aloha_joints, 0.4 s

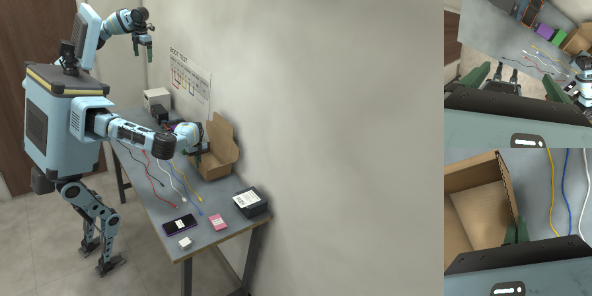R joints 92 73 -91 99 72 -87 135, 422 -502 905, -7 -26 -96, -97 26 0, 2. L joints 147 -7 -85 47 122 -115 63, 429 -48 1367, 0 0 -100, 0 -100 0, 110. Torso joints 477. Base. Camera -460 -1399 1907, 63 53 -57, 68 -73 7
[2.569, -0.119, -1.491, 0.826, 2.132, -2.008, 1.102, 1.00, 1.603, 1.269, -1.581, 1.736, 1.253, -1.514, 2.348, 0.02, 0.477, 0.000, 0.000, 0.000]

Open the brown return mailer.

[2.569, -0.119, -1.491, 0.827, 2.132, -2.008, 1.103, 1.00, 1.586, 1.264, -1.586, 1.729, 1.243, -1.492, 2.353, 0.00, 0.477, 0.000, 0.000, 0.000]
